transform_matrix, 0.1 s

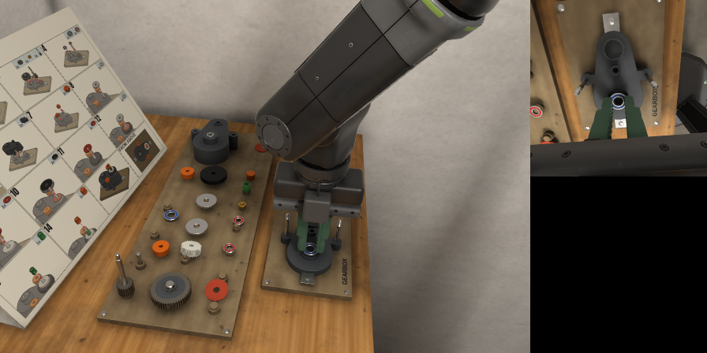R 457 46 37, 0 0 -100, -67 -75 0, 14. Camera 128 360 498, 65 -45 -61, -56 -83 2
matrix: 0.745 -0.667 -0.001 0.457 -0.667 -0.745 -0.003 0.046 0.002 0.003 -1.000 0.037; gripper: 0.014

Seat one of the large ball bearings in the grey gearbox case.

matrix: 0.745 -0.667 -0.001 0.457 -0.667 -0.745 -0.003 0.047 0.002 0.003 -1.000 0.036
